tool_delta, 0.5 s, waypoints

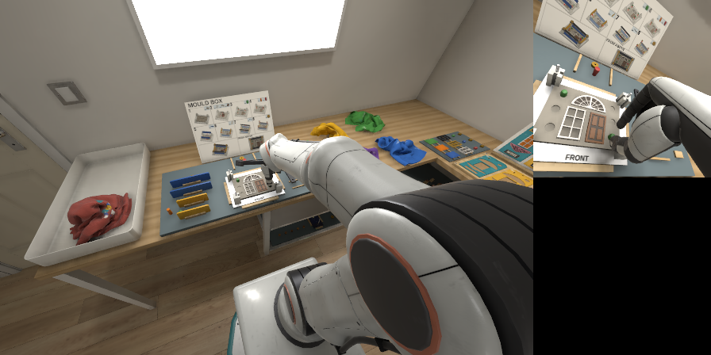R 12 579 528, 0 100 1, 1 -1 100, 6, tips 22 47 176, 22 86 178, 9 62 106, -14 57 94, -31 56 84. Base. Camera 669, 0 73 68, 100 0 0

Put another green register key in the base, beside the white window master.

R581472464501500445499t500500500i500500500m500500500r500500500l501499501 B500500500
